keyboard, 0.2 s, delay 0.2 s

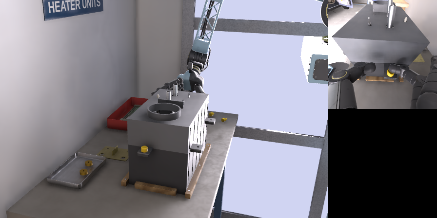R 88 476 1321, -25 50 -83, -96 -1 29, 31, tips 0 -29 158, 30 124 157, 0 26 160, -30 124 157. Base. Camera 651, 1 35 94, 100 -2 0

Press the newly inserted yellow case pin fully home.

> f2 x1
